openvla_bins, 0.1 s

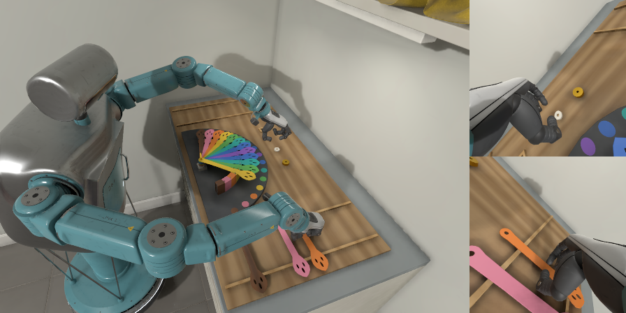R 210 240 793, -1 74 67, 95 -21 24, 6, tips 18 31 106, 18 61 108, 7 44 70. L 158 -63 1035, -1 75 67, -99 9 -12, 16, tips 18 -25 106, 17 -69 108, 6 -43 74. Base. Camera 719, 1 -74 -67

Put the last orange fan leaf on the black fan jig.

128 128 128 128 128 128 12 128 128 128 128 128 128 128 128 128 131 133 136 128 122 122 43 128 128 128 128 128 128 128 128 128 128 128 128
